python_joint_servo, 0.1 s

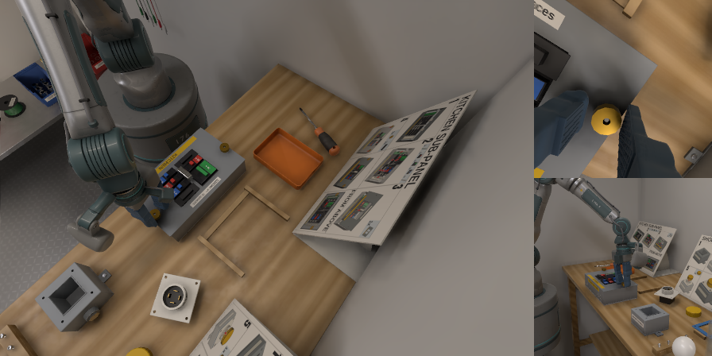R joints 33 18 114 -6 43 133, 434 -279 83, 3 -10 -99, 32 -94 11, 33. Torso joints 103. Base. Camera 781 -261 713, -30 34 -89, 76 65 -1
arm.servo_j([0.568, 0.313, 1.992, -0.104, 0.753, 2.318])
arm.gripper.move(0.033)
torso.move(0.103)
base.move(0.000, 0.000, 0.000)

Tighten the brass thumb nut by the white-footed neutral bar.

arm.servo_j([0.580, 0.307, 2.000, -0.031, 0.727, 1.749])
